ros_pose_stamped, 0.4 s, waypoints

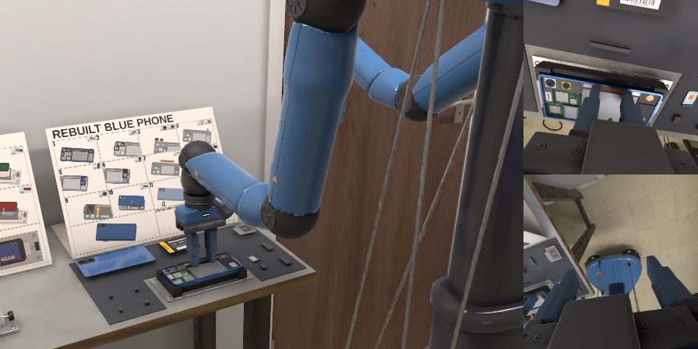R 632 -69 257, 0 0 -100, 0 -100 0, 94. L 428 295 40, -8 -2 -100, 18 -98 0, 30. Base. Camera -828 669 764, 86 -35 -37, -36 -93 3
right_pose: {position: {x: 0.6321, y: -0.0688, z: 0.2567}, orientation: {x: -1.000, y: 0.000, z: -0.001, w: 0.001}}
right_gripper: {position: 0.0940}
left_pose: {position: {x: 0.4277, y: 0.2951, z: 0.0398}, orientation: {x: 0.995, y: 0.088, z: -0.040, w: 0.004}}
left_gripper: {position: 0.0300}
base: {forward: 0.0000, left: 0.0000, turn_left: 0.000}

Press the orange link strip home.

right_pose: {position: {x: 0.6342, y: -0.0673, z: 0.2555}, orientation: {x: -1.000, y: 0.000, z: 0.000, w: 0.000}}
left_pose: {position: {x: 0.4270, y: 0.2956, z: 0.0276}, orientation: {x: 0.995, y: 0.088, z: -0.045, w: 0.005}}
base: {forward: -0.0001, left: -0.0001, turn_left: 0.000}
